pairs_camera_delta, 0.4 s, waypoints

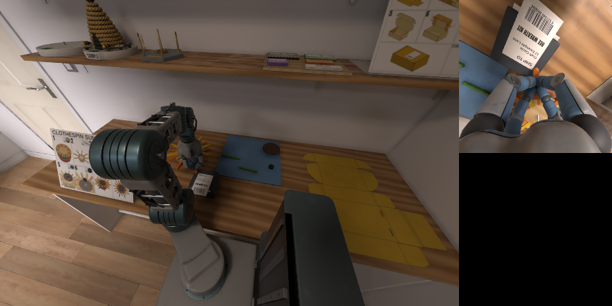R -167 56 730, 0 71 71, -91 -29 30, 6, tips 0 -10 158, 12 0 158, 0 14 158, -12 0 159. Base. Head -78 44. Camera 674, 0 -72 -69

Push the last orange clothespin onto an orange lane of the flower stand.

position x=-8 y=+13 z=+8 rotation rx=-0.2 ry=-0.3 rz=+0.2 grip=-6 thumb thumb_x=+0 thumb_y=+13 thumb_z=-8 index index_x=-18 index_y=+0 index_z=-11 middle middle_x=+0 middle_y=-20 middle_z=-11 ring ring_x=+21 ring_y=+0 ring_z=-12 | base forward=+0 left=+0 turn_left=+0.0 | head pan=+0.1 tilt=+0.0
